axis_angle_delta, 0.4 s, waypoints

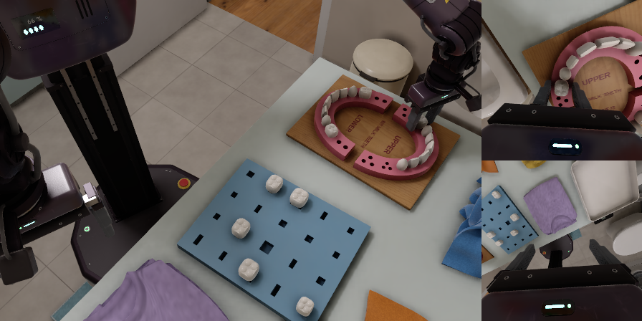R 488 -133 331, 1 1 -100, 1 -100 -1, 110. L 414 625 44, 0 0 -100, -8 -100 0, 42. Base. Camera 788 -42 831, -50 27 -82, 49 87 -1

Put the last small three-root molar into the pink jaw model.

right position: 0.0 0.0 0.0
left position: 0.1 -0.2 2.7; rotation: 0.33 -0.21 -0.92 0.4
base: 0.0 0.0 0.0
